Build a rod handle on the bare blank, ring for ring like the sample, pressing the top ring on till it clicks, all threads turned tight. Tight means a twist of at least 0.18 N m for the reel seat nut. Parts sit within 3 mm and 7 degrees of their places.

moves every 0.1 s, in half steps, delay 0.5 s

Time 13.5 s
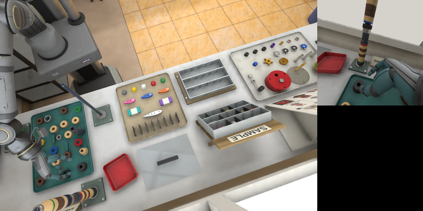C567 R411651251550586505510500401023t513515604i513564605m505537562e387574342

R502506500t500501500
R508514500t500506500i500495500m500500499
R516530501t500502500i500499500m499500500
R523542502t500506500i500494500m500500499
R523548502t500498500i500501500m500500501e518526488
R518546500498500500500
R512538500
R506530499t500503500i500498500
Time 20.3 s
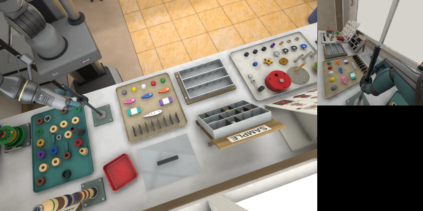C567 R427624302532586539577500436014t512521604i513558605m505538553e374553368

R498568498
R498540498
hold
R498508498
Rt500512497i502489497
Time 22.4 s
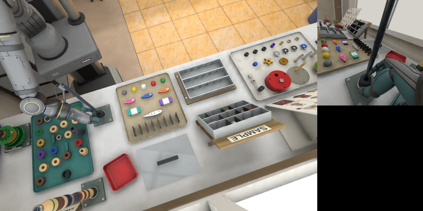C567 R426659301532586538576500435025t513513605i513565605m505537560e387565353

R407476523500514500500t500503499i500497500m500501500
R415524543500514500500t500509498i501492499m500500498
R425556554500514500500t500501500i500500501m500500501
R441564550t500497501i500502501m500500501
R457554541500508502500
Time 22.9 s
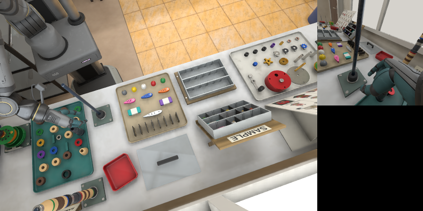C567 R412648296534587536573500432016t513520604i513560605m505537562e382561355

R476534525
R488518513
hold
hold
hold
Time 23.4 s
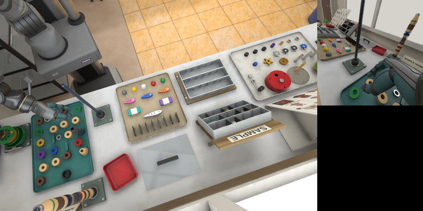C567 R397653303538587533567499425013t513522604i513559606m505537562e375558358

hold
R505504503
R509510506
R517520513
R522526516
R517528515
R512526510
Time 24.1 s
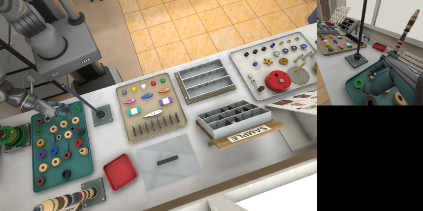C567 R395656306538587532566500424015t513520605i513559606m505537563e375558357

R505520503
Rt500503500i500496500
R500508500i500497499
Rt500507498i500493498m500500498
Rt500504500i500496500m500499500
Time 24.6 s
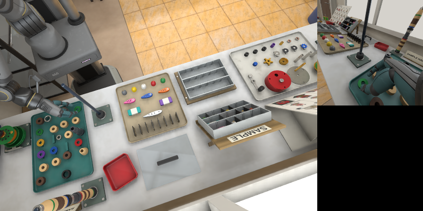C567 R398660308538587532566500425015t513520605i513559606m505537563e376559356

R500502498t500503500i500497500
Rt500505499i501494499m500500498
R500500500t500508498i501491498m500500497
R500486500t500509497i501490497
R502464500m500500497
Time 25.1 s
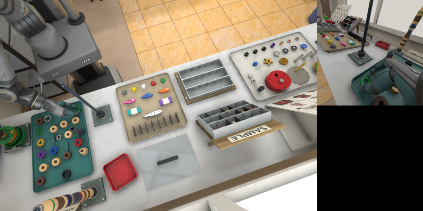C567 R399663309538587532566500425011t513523604i513555605m505537562e378560354

R511428496502498500500t500508498i501492498
R523396493502496500500t500505499i501495499m500500497
R535372491500494500500t500503499i501497499m500500497
R544362487500492500500t500504499i500496499
R548356486500492500500m500501499
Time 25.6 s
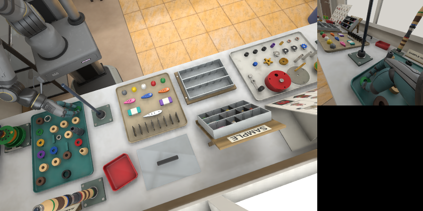C567 R399662309538587532566500424006t513525604i513553605m505536560e378560354

R550356486500490498500t500506498i500494498m500501499
R546354487500490498500t500507498i501493498m500501499
R541352490502490498500t501509498i502492497m500501498
R531350492502490500500t501510498i502491497
R525350493502490500500
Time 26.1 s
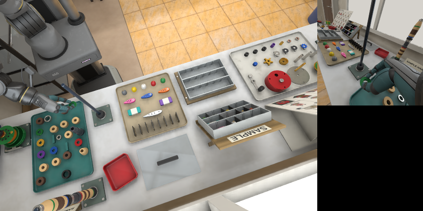C567 R404641307536587534568500427007t513525604i513553605m506536555e366552370

R522352496500490500500t501510497
R524360495500490500500
R543392489
R564428483
R574466481
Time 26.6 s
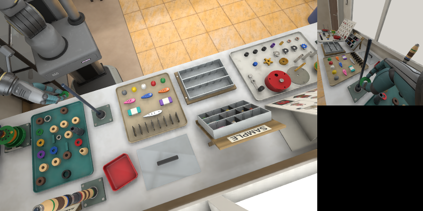C567 R412616305534587536572500431007t513525604i514552605m506538553e360550377

R566492483
R545502489t501508498i501492498
R523504493t501505499i500496499
Rt500503499i499497499m500499501
Rm500499502
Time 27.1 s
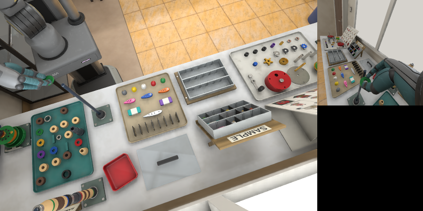C567 R418591304532587538576500435007t513525604i514552605m506538553e361550376

Rm500499503
hold
Ri501497499
R498506498
R497512496
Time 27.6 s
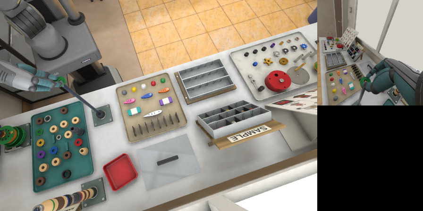C567 R427590302532587538576500435007t513525604i513553605m506538553e366551373

R497520496
R497524496
R500534498
R500546498
R500572498
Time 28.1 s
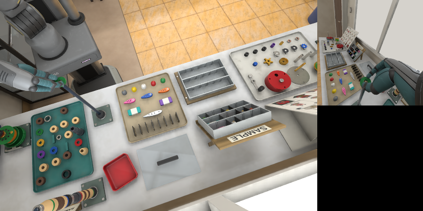C567 R427590302532587538576500435007t513525604i513553605m506537556e366551373

R500602498
R500626498e529508482
R498640498e540512476
R498644498
R498646498t501505499i500496499
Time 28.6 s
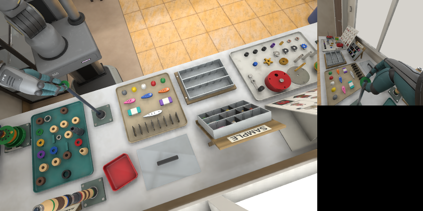C567 R427596302532587538576500435007t513525604i513553605m506537556e366551373

R498648498t501506499i500495499m500500499
R498646498t501507498i501494498m500501498
R498642498
R498630498i501494498
R498602500i500495499m500500499
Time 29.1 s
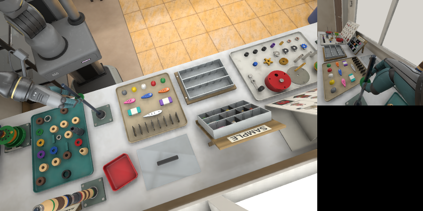C567 R427618302532587538576500436007t513525604i514552605m506537556e372553369

R498572500t500505499i500496499
R498542500t500504499i500497499m500500501
R500522498i500497499
Rt500501500i500499500
R500502498t499497500i499504500m500499505
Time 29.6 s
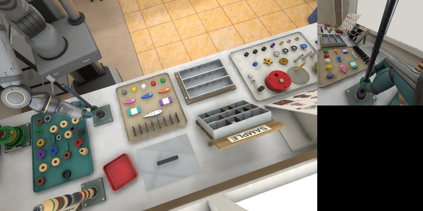C567 R427646302532587538576500436007t513525604i514552605m506538554e382559359

Rt499494500i500508500m500499504
Rt499493500i500509500m500499506
Rt498492501m500500504
Rt498493501i500502501
R500498500
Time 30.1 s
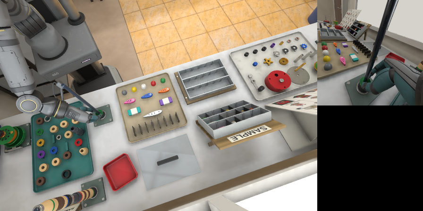C567 R427656302532587538576500435007t514525604i513552605m506538555e385563355

Rt499500500
Rt500502500
hold
R495496493t500497500i499504500
R484494483
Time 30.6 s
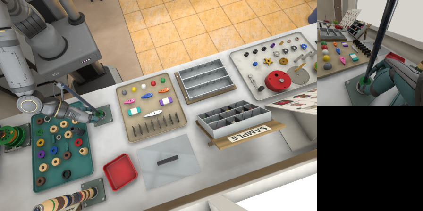C567 R427656301532587538576500435019t513517605i513561605m506536562e385563355

R468486482500502500500
R447476490500506500500
R429466512500512500500
R414458538500520500500
R407464543500524500500
R405482525500528500500
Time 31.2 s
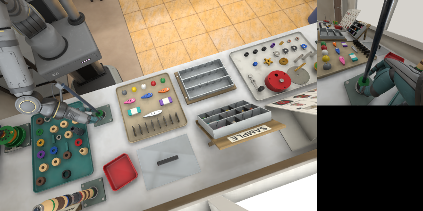C567 R426655300532587538576500435023t512515605i512564606m506537562e385563354

R411508491502528500500e480492504
R417534451502528500500
R430546436502524500500
R447542437500518502500
R464530454
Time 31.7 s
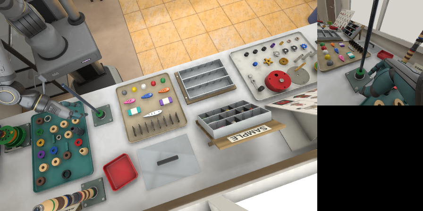C567 R412649304536587534569499428024t512514605i512565606m506537562e376557360

R481516475498506500500
R491508487
hold
hold
R500500500
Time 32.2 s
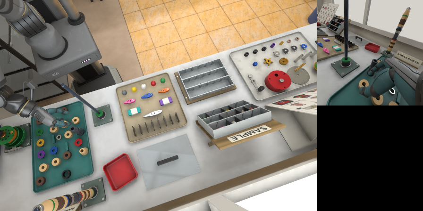C567 R398655296542586529556500417024t512514605i512565606m506537562e376559355

hold
R502502502
R509508504
R516516509
R521524514
R521528512
R516530509
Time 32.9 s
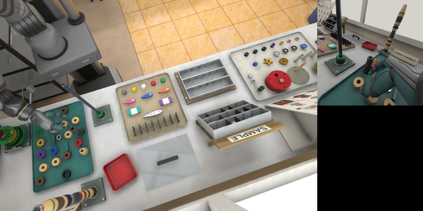C567 R396656293542587527555500416024t512514605i512565606m506537562e377561352

R509524504t501507500i501493500
R502518502
Ri500493500
Rt500505500i500493500
R500492500t500503499i500496499
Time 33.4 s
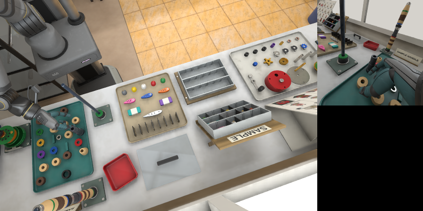C567 R399659295542587527555500416024t512514605i512565606m506537562e378562352

R500476500t500507498i501492498m500500499
R505446503500498500500t501511497i502489496m500500497
R514410511500494500500t501512497
R524382520502490500500t500512497i501489497m500500497
R534366530502488500500m500500497
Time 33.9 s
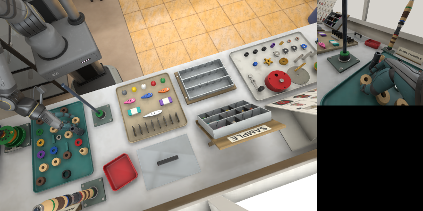C567 R400663296542587527555499416015t513520605i513558606m506537562e379563350

R539362533502484500500
R542360537500484500500
R541358533500482500500t501511498i502488497m500500497
R538354529500482500500
R533352522500482500500
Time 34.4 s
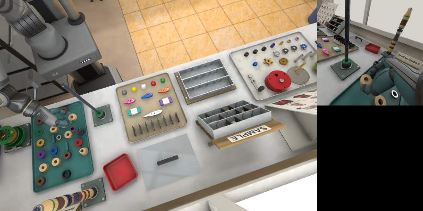C567 R402652297541587528557500418014t513520604i513557605m506537559e375557358

R527350513502482500500m500501498
R524352506502480500500
R524354499502480500500
R537376493500482500500
R558410484500486500500
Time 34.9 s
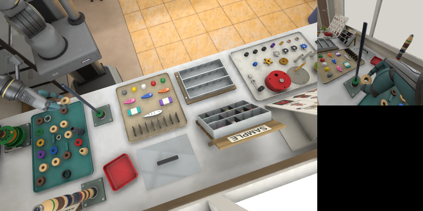C567 R410622304538587533566500425014t512520604i513557605m506537554e359550377

R571448480
R573482479
R556498485
hold
R515502495
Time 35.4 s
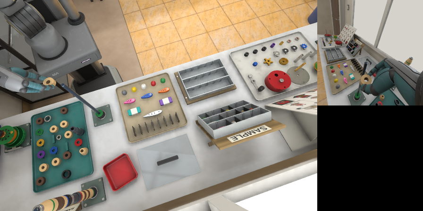C567 R414596305533587537574500433014t512520605i513557605m506538553e358550379

R504502497
hold
hold
hold
R499506496
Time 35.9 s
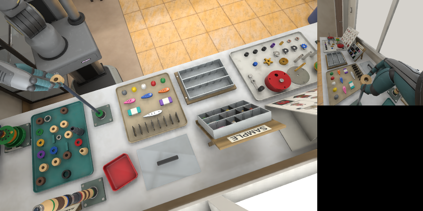C567 R426591302532587538577500436014t512520605i513557605m506538553e365551373

R499512496
R499520496
R500524498
R500532498
R500544498
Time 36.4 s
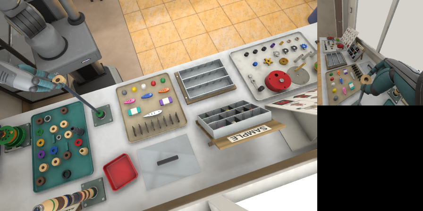C567 R427591302532587538576500436014t512520605i513557605m506538553e366551373

R500570498
R500596498
R500620498
R500636498e534510477
R500644498e543516469
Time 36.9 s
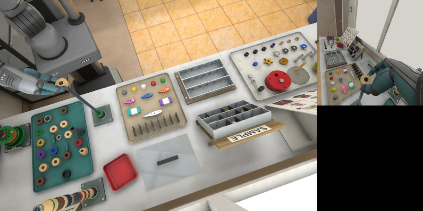C567 R427595302532587538576500436014t513520605i513557605m506538553e366551373

R498646500e549520462
R498646498
R498644498
R498640498
R498628500
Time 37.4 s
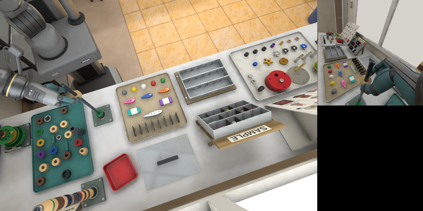C567 R427615302532586538577500436014t513520605i513556605m506538553e369552370

R498602500
R498572500
R500542500
R500522498t501509498i501492498
R500508498t500503499i500497499
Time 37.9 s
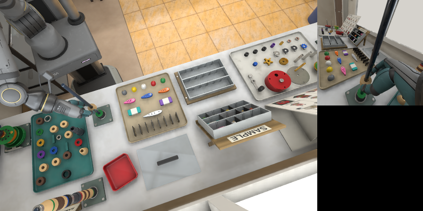C567 R427643302532586539577500436014t513520605i513556605m506538553e379557362

Rt500499500i500501500
R500500500t499499500i500501500
Rt499498500i500502500
Rt499498500i500502500
Rt500495500i500505500m500500501
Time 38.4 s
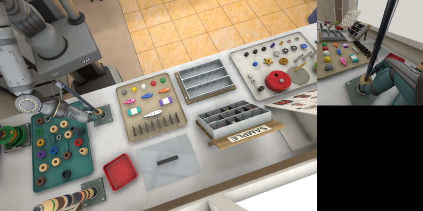C567 R427655302532586538577500436015t513520605i513557605m506538553e384562355

Rt500496500i500505500m500499505
Rt500498500m500498506
R497498496m500499506
R487496488t500499500i500502500m499500505
R473494479500502500500i500501500
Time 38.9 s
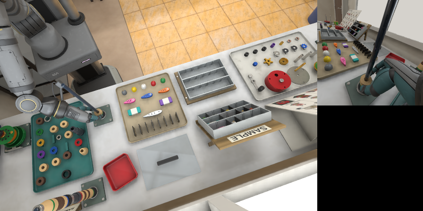C567 R427655302532587538577500436019t512517605i512560605m506538553e384562355

R448492484500508500500
R422494495500514500500m500500501
R396498519500524500500
R376504533500532500500
R366508523500538500500e454474525
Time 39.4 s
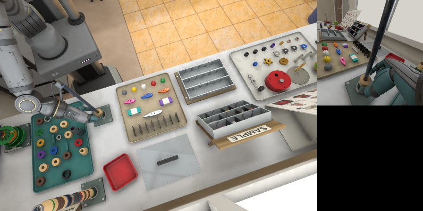C567 R426655301532587538577500436024t512514605i512565605m505536561e384562355

R363508497500542500500e465488507
R371510458502540502500
R386508431502538502500
R410508428500530502500
R437506441500522500500
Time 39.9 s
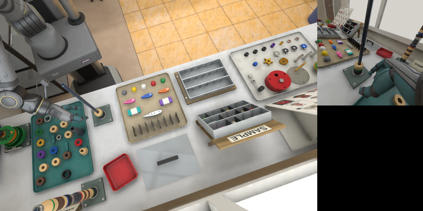C567 R409654302537587533567499426025t512513605i512565605m505536562e378559356

R462502463
hold
hold
hold
hold
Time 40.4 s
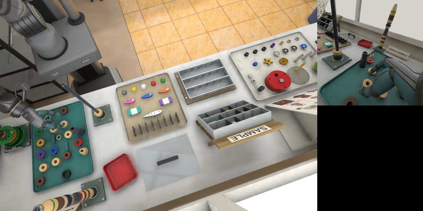C567 R387656293544586524547500412025t512513605i512565605m505536562e373559353

R507506503
R513512506
R522522510
R525528511
R520530508
R513528506500502500500t500503500i500497500
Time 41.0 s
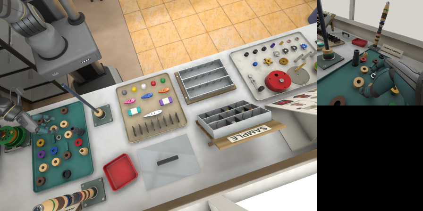C567 R384656290545586522544500410025t512513605i512565605m505536562e373561350

R506520501t500506500i500495500
R502512500
R500506500t500505500i500495500
R500500500t500505500i500495500
R500486500t500505500i500495500
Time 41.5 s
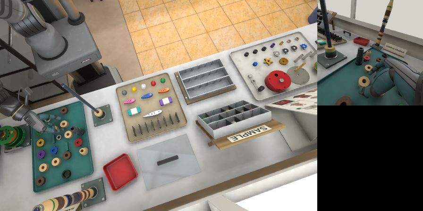C567 R387661292545586522544500410024t512513605i512565605m505536562e374562349

R502468500t500502499i500498499
R511438502500496500500t501506498i501494498m500500499
R524410506500492500500t501510497i502490497m500500497
R540388508500486500500t501511498i502490498
R553380512500482500500i501490498m500500497
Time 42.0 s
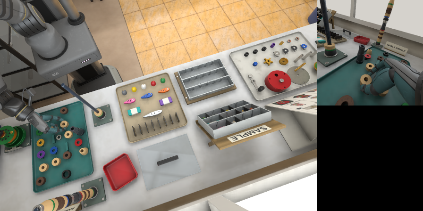C567 R388663292545586522543500410015t513520605i513559606m505536562e375563348

R560376515500478500500m500500497
R562376514500478500500
R562374514500478500500m500500497
R560372513500476500500
R556370513500476500500
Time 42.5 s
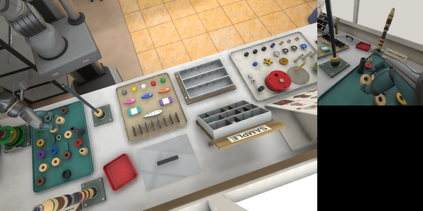C567 R392649293544587524547500412013t513521604i514558605m505536559e372557357

R551368512502476500500m500500498
R545366511502476500500
R540366508502476498500
R540372508500474498500m500501499
R547382511500474498500
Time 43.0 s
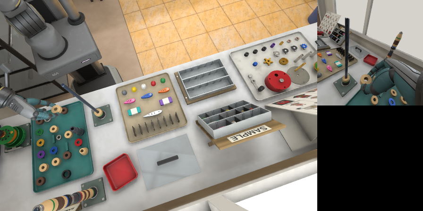C567 R403625296540587529560500420013t513521605i513558605m505536555e365551371

R564412516
R580446521
R577478519
R564496516500498500500
R539502511
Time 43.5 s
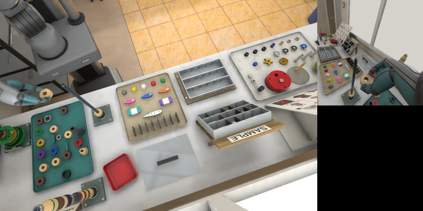C567 R412599298535587536572500431014t513521605i513558605m505537553e362551374

R519502504
R506502501
hold
hold
hold
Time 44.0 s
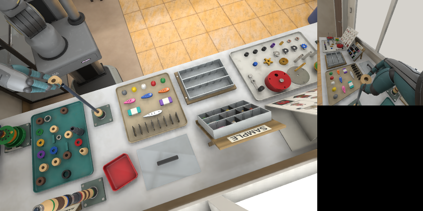C567 R425590302532587538576500435014t513521605i513558605m505537553e365551373

R500506498
R499512496
R499518496
R497522496
R498530498
R498538498
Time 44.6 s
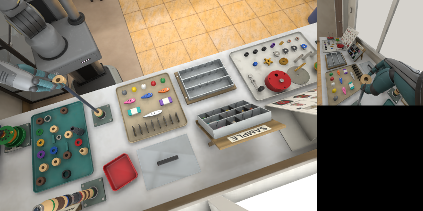C567 R427591302532587538576500436014t513521605i513558605m505537553e366551373

R500562498
R500588498
R500612498
R500628498e531510480
R500638498e539514472
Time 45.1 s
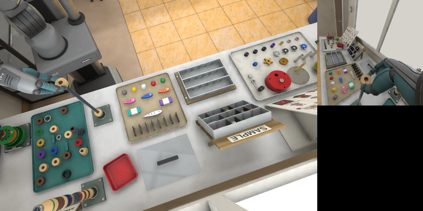C567 R427594302532587538576500436014t513521605i513558605m505537553e366551373

R500642498e546518464
R498642498e549522458
R498642498
R498634498
R498624498
